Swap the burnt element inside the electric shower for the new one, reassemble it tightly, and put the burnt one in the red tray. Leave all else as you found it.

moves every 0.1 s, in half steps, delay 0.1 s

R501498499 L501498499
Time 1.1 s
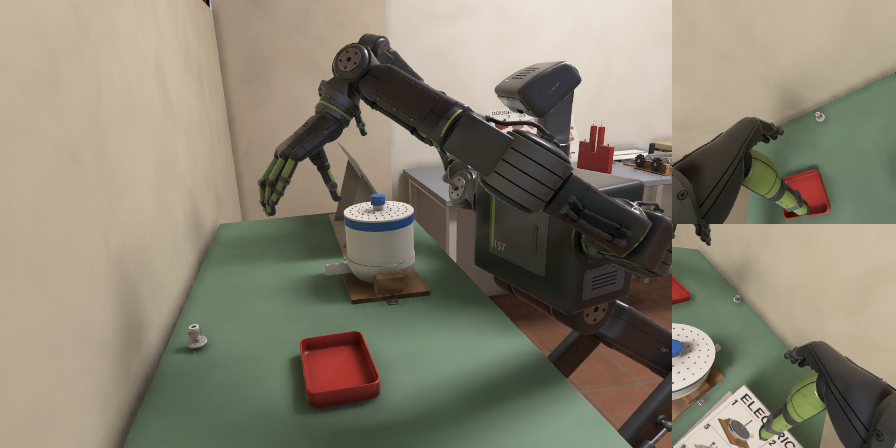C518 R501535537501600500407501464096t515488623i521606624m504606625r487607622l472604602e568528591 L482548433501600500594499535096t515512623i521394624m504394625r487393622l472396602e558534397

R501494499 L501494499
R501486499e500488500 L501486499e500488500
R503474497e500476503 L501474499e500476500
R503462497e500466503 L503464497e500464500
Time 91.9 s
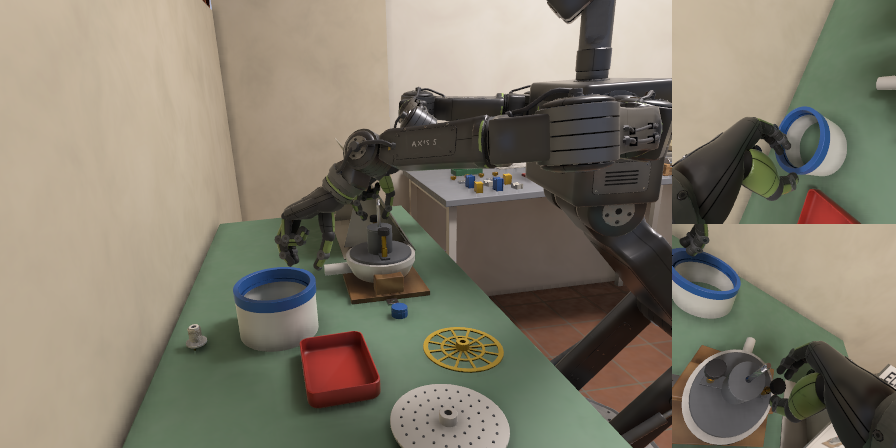C518 R517578504500600500401500515032t516523624i524570625m506570625r490540566l479540559e555525577 L480577439484597481590506456035t515478624i524428625m506429626r490460566l478461560e573522395

R503498500500502500500t499504500i500497500m500497500
R503500500500536500500t499505500i500496500m500495500e493498466
R503502503500578500500t500505500i500496500
R503504500500586500500t500505500i500496500m500495500e490498422
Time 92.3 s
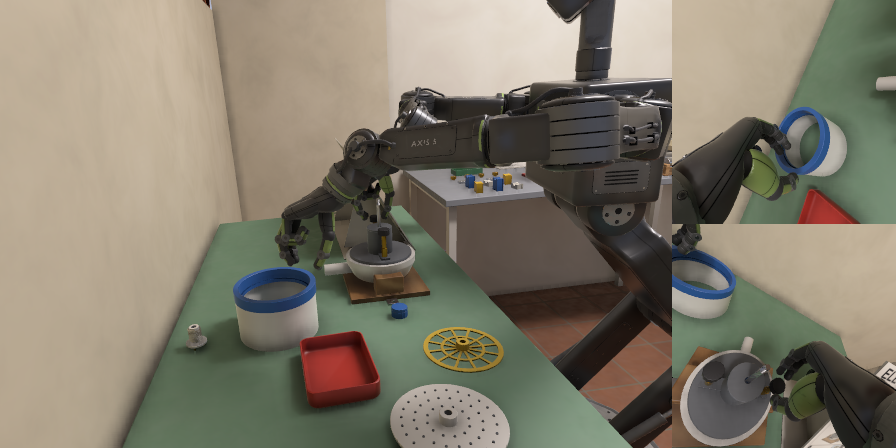C518 R517578504500600500406501534025t515527624i524567625m506567625r490540566l479539559e554525570 L480577439484597481590506456035t515478624i524428625m506429626r490460566l478461560e573522395

R503504500500572500500t501500500i500496500m500495500e497478432
R503500503501556501500t500499500i500496500m500495500e502462443
R501498504500544500500i500496500m500501500e503472456
R503498503500530500500t500504499i499500500m500499499
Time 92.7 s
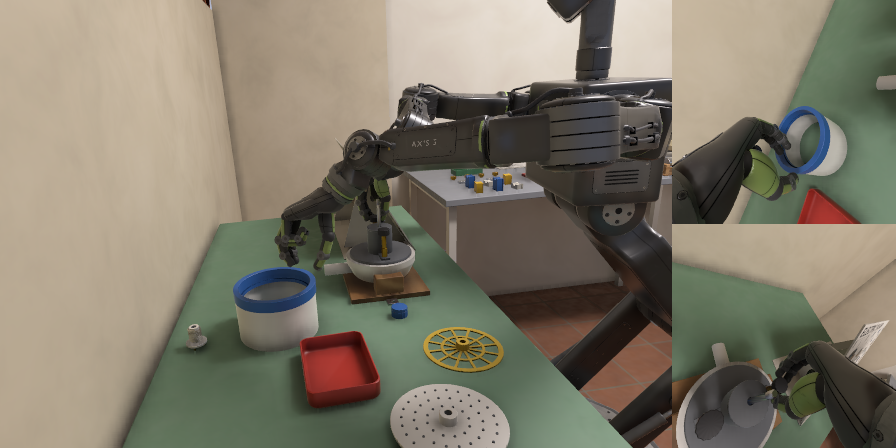C518 R517579504500600500434500575021t515527625i524563625m507563626r490540566l479539559e554519558 L480578439484597481590506456035t515478624i524428625m506429626r490460566l478461560e573522395

R503498503500518500500t501512497i499497499m500495498r500500498l500500499
R501498501500494500500t502520494i499493497m499491496r500500497l501500497e502488496
R501498501500468500500t502516496i499493498m499493498e502482517
R501498504500436500500t502516496i499493498r500500497l501501497
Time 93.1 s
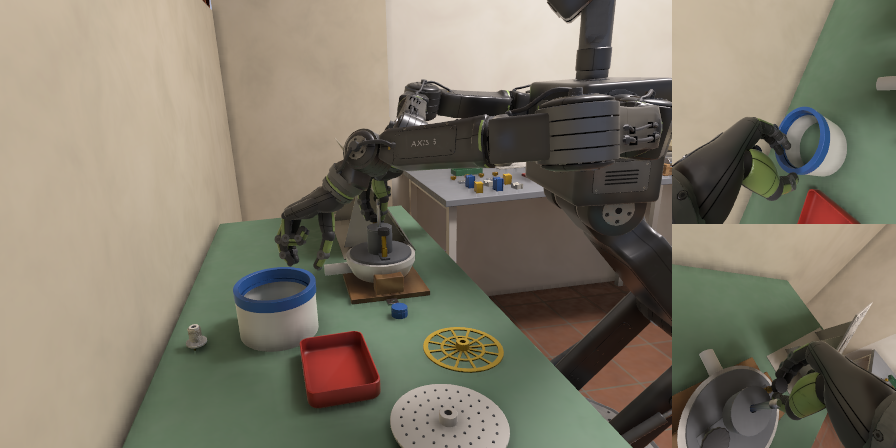C518 R517579504500600500438500578018t514529624i524563625m506562625r490540564l479539558e554517558 L480577439484597481590506456035t515478624i524428625m506429626r490460566l478461560e573522395

R500498503500410500500m500493498r500500497l501501497
R500498503500398500500t502517495i499492497m500493497
R501498501500394500500t502520494i499491497m500492497r500500497l500500498
R501498501499394501500t502521493i498490497m500492496l500500498
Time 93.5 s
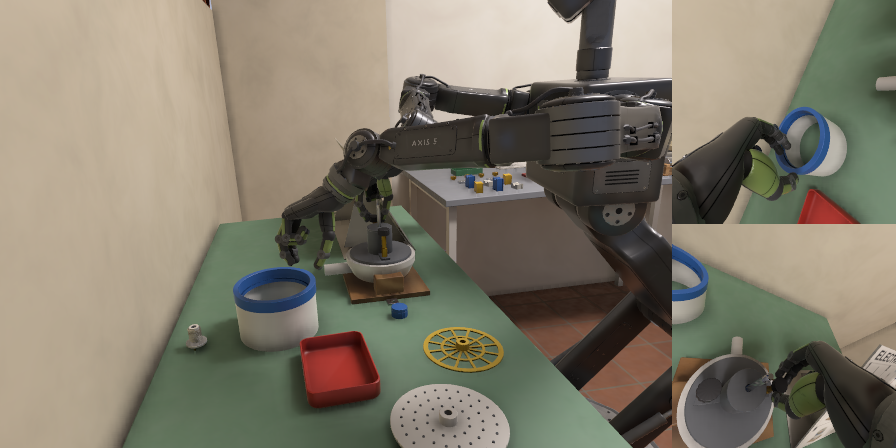C518 R517579504501600500403501523017t515529624i524563625m506561625r490540561l479540554e556516576 L481577439484597481590506456035t515478624i524428625m506429626r490460566l478461560e573522395

R501496501499394501500t501521493r500500497l500500498e524510587
R504496502499402501500l500501498
R503496500499410501500
R503496500499418501500t501519493m500490496r499501499
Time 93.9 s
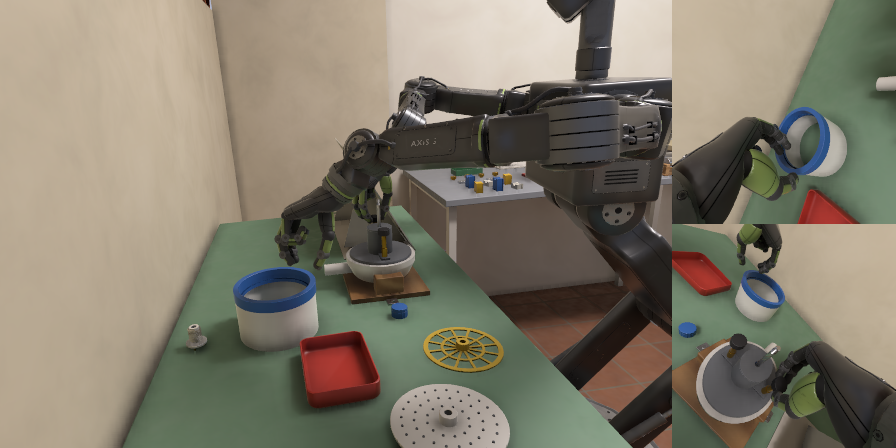C518 R517579504501600501414501449017t515531624i523563625m506562625r491540558l479540552e560519591 L480577439484597481590506456035t515478624i524428625m506429626r490460566l478461560e573522395

R503496500499424501500
R503496500499426501500l500501499
R504496502499438501500t501519494r500501499
R506496500499466501500e497514497
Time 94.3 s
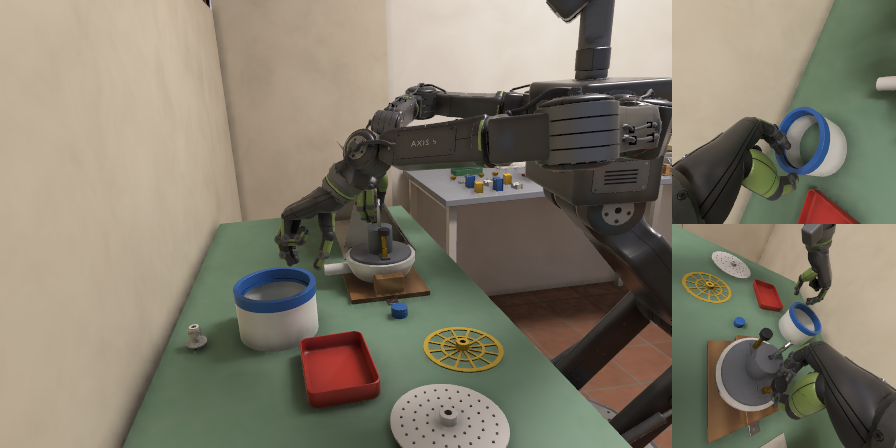C518 R517579504500600500455500411017t516530624i523563625m507561625r490541557l478541551e561525594 L480577439484597481590506456035t515478624i524428625m506429626r490460566l478461560e573522395

R506496500500488500500i500491497m499491496r500501499
hold
hold
R506498500500502500500t499512497i500495499m500495498r500501500
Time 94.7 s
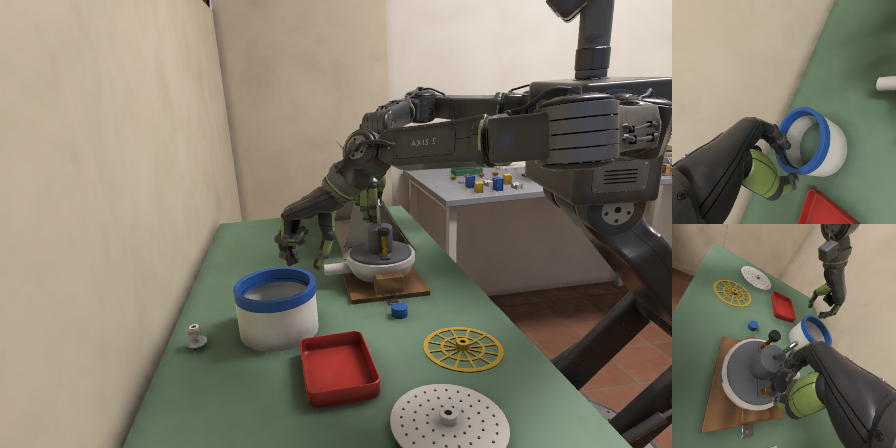C518 R517579504500600500463499407017t516530624i523563625m506561625r490542556l478542551e561525594 L480577439484597481590506456035t515478624i524428625m506429626r490460566l478461560e573522395

R506496500500506500500t500502500i500499500m500499500r500500501
R506494500501522499500t500498500i500502500m500502500r500499500
R506492500501542499500t500496500i500504500m500504500r500499500
R504492502500560500500t501494499i500508500m500508499r500499501l500499501e500478494
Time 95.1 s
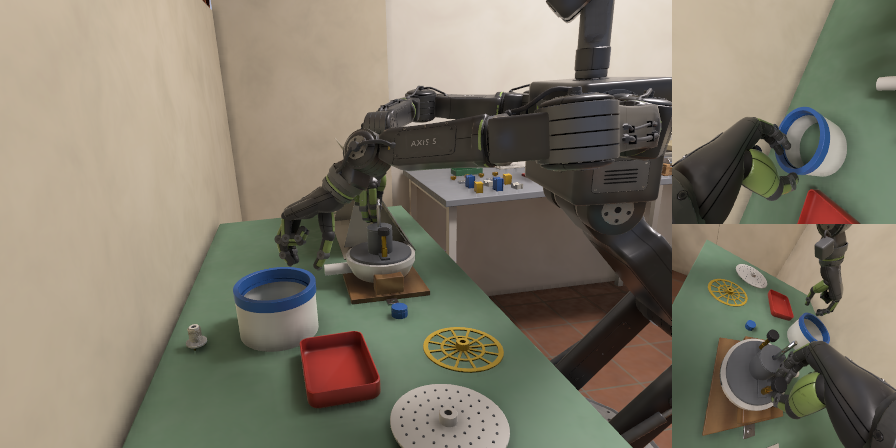C518 R517579504501600500452500412020t515528625i523563625m506563626r490542556l478542551e561522594 L480577439484597481590506456035t515478624i524428625m506429626r490460566l478461560e573522395

R503494503500570500500i500509500m500508499r500499504e495512491
R503498503500576500500t500497500i500504500m500505500l500499504e487542480
R500498503500588500500r500499506l500499503
R498500504500598500500r500500505l501499506
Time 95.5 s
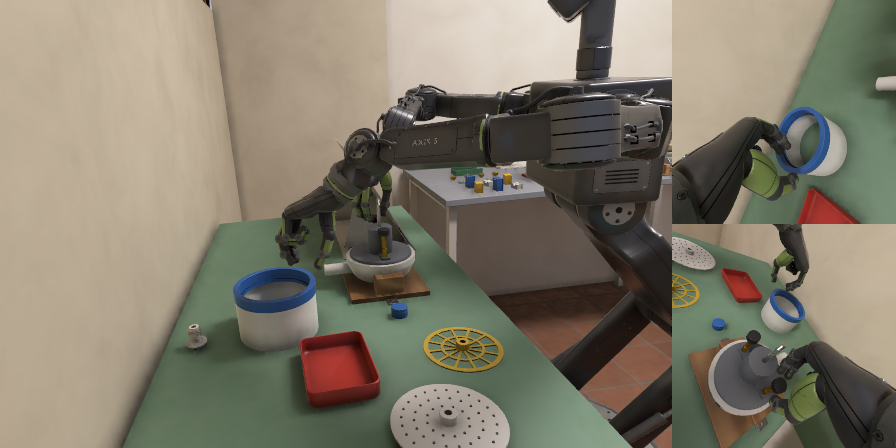C518 R518578504501600499413500450034t516523624i523571625m506571625r490540560l478540553e559526590 L481577439484597481590506456035t515478624i524428625m506429626r490460566l478461560e573522395

R500498503501600501500m500499500r500500504
R503498500503584500500r500500502l501499504
R503496500503546500500r500500502l500500502
R503498503
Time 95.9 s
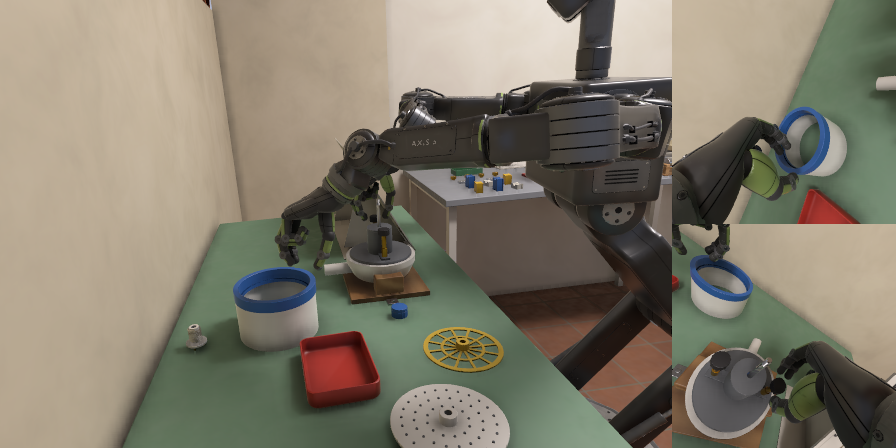C518 R517578504500600500401500512033t515523624i523571625m506570625r490540565l479539559e555525577 L480578439484597481590506456035t515478624i524428625m506429626r490460566l478461560e573522395

Rl500500501
hold
hold
R503500500500544500500t500503500i500498500m500497500
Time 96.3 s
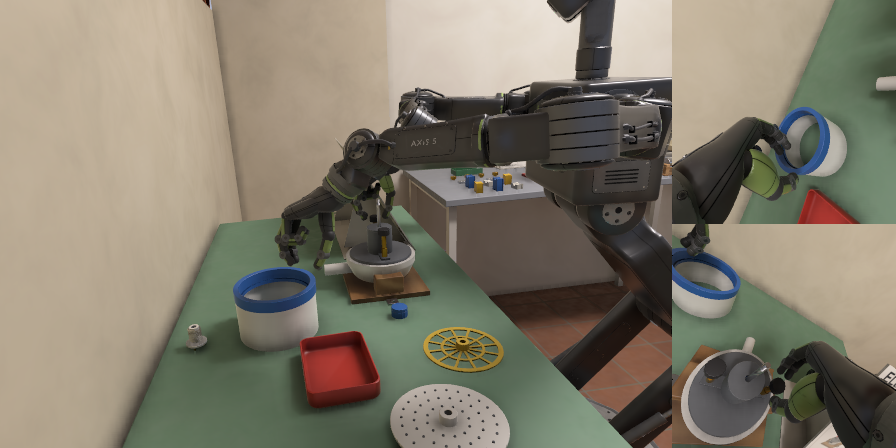C518 R517578505500600500401500515033t515523624i523571625m506570625r490540566l479539560e555525577 L480577439484597481590506456035t515478624i524428625m506429626r490460566l478461560e573522395

R501502501500586500500t500505500i500496500m500495500e487504425
R504504499500586500500e490492416
R503502500500570500500t499504500i500496500m500495500e497476432
R503500503500554500500t499504500i500496500m500495500e502464446
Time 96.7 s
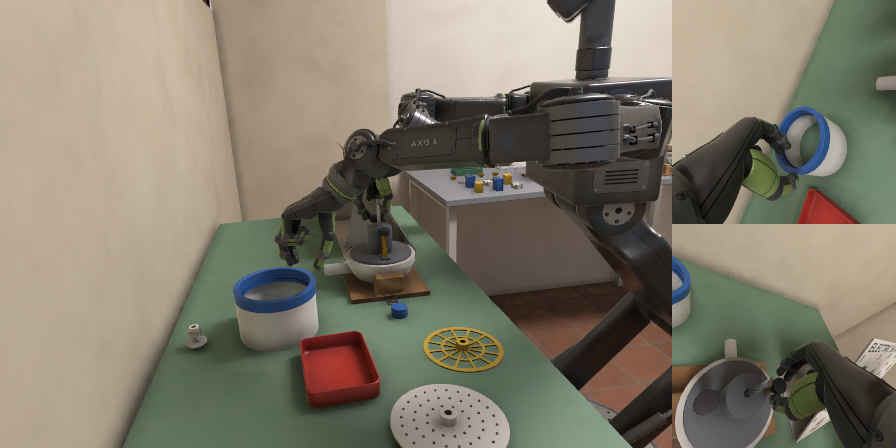C518 R517579504500600500422500562024t516527624i523567625m506566625r490540566l479539560e554523562 L480578439484597481590506456035t515478624i524428625m506429626r490460566l478461560e573522395

R501498504500542500500t500504500i500496500m500495500e504466458
R503498503500528500500t500499500i500496500m500495500
R503498503500514500500i500496500m500501500
R501500501500490500500t501506499i500499500m500498499
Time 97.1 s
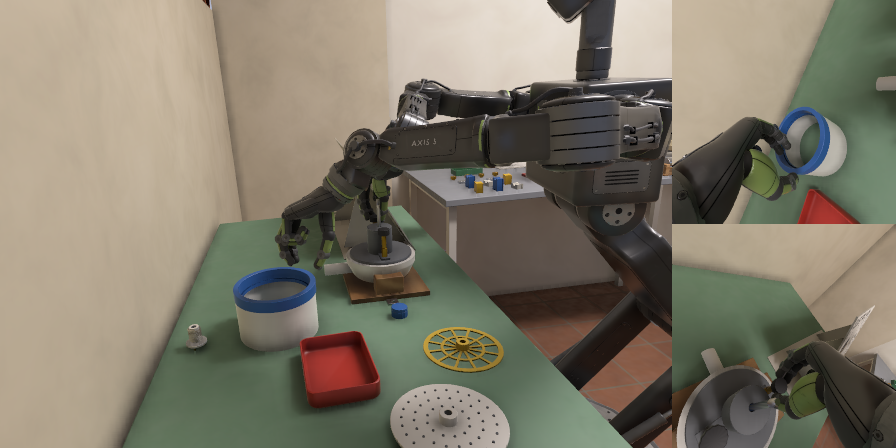C518 R517579504500600500442500582021t514527625i524563625m506562626r490540566l479539560e554519556 L481577439484597481590506456035t515478624i524428625m506429626r490460566l478461560e573522395

R501498501500462500500t502516496i499497498m500495497r500500498l500500498e501490524
R501498501500430500500t503522493i499493497m500491496r500500497l501500497
R503498503500406500500t502516495i499494498m500493497
R501496504499396501500t501517495i499492498m500492497r500500497l501501497
